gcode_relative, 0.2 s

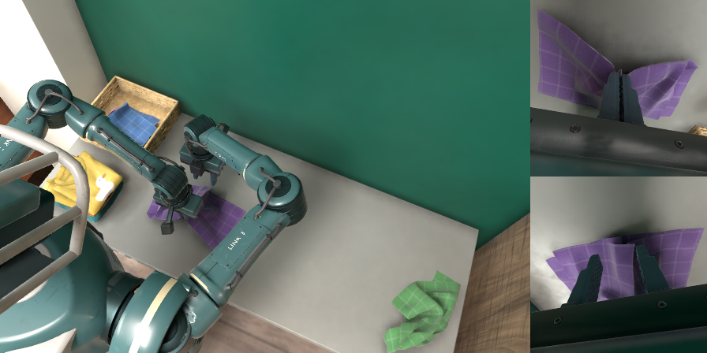R 469 -67 857, -6 0 -100, 2 -100 0, 42. L 350 -67 852, 7 0 -100, -1 100 0, 2. Base. Camera -15 -396 1911, 46 15 -88, 39 -92 5

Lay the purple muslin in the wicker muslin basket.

T1 G91 G1 X-1.6 Y-1.1 Z-15.8 A0.0 B0.5 C0.0 S43.5
T2 G91 G1 X0.0 Y0.0 Z0.0 A0.0 B0.0 C0.0 S0.0
